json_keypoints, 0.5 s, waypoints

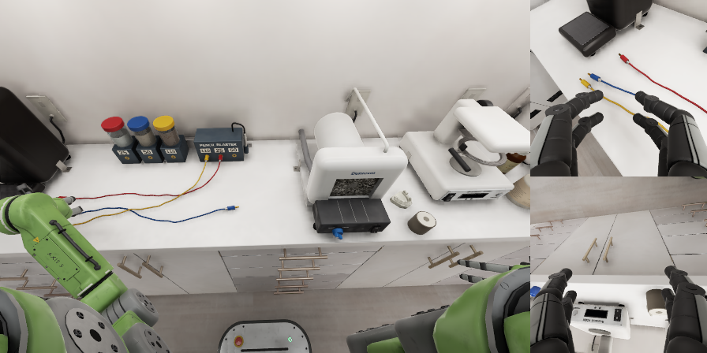R 252 -619 79, 44 -16 -88, 11 99 -13, 126, tips 18 -74 147, 18 74 147, -18 74 147, -18 -74 147. L 447 623 94, 41 53 -74, 71 -70 -11, 44, tips 18 30 147, 18 -30 147, -18 -31 146, -18 30 146. Base. Camera 108 -2 679, 63 -2 -78, -3 -100 0
{"right": {"points": [199.2, -599.3, 185.0, 243.7, -690.7, 88.0, 259.7, -546.6, 69.7], "thumb": [18.4, -73.8, 146.7], "index": [18.4, 73.7, 146.7], "middle": [-18.4, 73.7, 146.7], "ring": [-18.4, -73.7, 146.7]}, "left": {"points": [397.8, 559.5, 183.5, 469.1, 600.8, 90.5, 424.0, 645.5, 97.8], "thumb": [18.4, 30.3, 146.5], "index": [18.4, -29.7, 146.8], "middle": [-18.4, -30.6, 146.4], "ring": [-18.4, 30.1, 146.3]}, "base": [0.0, 0.0, 0.000]}

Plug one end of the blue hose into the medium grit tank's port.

{"right": {"points": [199.5, -599.3, 185.1, 243.9, -690.6, 88.0, 259.9, -546.5, 69.8], "ring": [-18.4, -73.6, 146.7]}, "left": {"points": [446.5, 615.4, 160.4, 497.8, 705.1, 91.5, 435.0, 719.2, 93.2], "index": [18.4, -30.2, 146.5], "middle": [-18.4, -30.5, 146.4], "ring": [-18.4, 30.9, 146.4]}, "base": [0.1, -0.2, 0.000]}
